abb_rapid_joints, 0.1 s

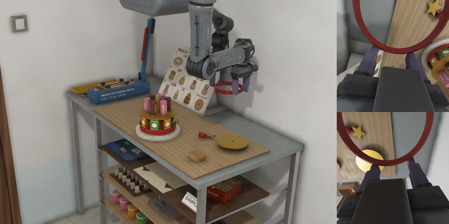R joints -1 -3 -14 95 -29 -96 -53, 399 -99 226, 0 0 -100, 100 10 0, 60. L joints 70 13 -112 88 -63 -19 80, 385 47 226, 0 1 -100, -100 -10 0, 60. Torso joints 786. Base. Camera -1002 -1550 935, 53 76 -38, 82 -57 1
T_ROB_R: MoveAbsJ [-0.7,-3.1,-13.9,95.3,-29.2,-96.4,-52.7], vmax, fine, tool0;
T_ROB_R: g_MoveTo 60.1;
T_ROB_L: MoveAbsJ [69.8,13.5,-111.8,88.2,-63.2,-19.1,79.8], vmax, fine, tool0;
T_ROB_L: g_MoveTo 60.3;
Set_torso [786.0];
Set_base [0.0,0.0,0.0];

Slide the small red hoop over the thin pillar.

T_ROB_R: MoveAbsJ [-0.8,-3.3,-13.8,95.3,-29.2,-96.2,-52.7], vmax, fine, tool0;
T_ROB_R: g_MoveTo 59.8;
T_ROB_L: MoveAbsJ [69.8,13.6,-111.7,88.3,-62.9,-19.0,79.5], vmax, fine, tool0;
T_ROB_L: g_MoveTo 60.1;
Set_base [-0.1,0.1,0.0];
